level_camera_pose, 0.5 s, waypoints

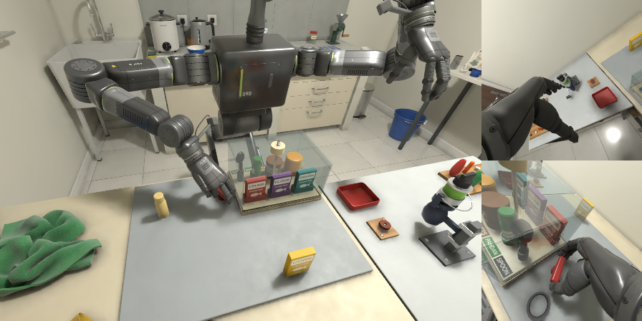R -45 508 469, 16 97 15, 68 0 -73, 59, tips 15 8 124, 24 82 125, 7 82 125, -10 40 58, -21 40 53. L 444 224 585, 0 100 0, -31 0 95, 96, tips 15 12 123, 21 -106 124, 4 -106 125, -13 -107 122, -28 -104 102. Base. Camera 550, 2 64 77, 100 -2 0
R489627367516597515568500427059t500500500i500500500m500500500r500500500l500500500 L611556396500600500469500595096t500500500i500500500m500500500r500500500l500500500 B500500500

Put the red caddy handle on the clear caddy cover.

R486612367516597516571500429044t501518499i499492499m500491498r500502498l500502498
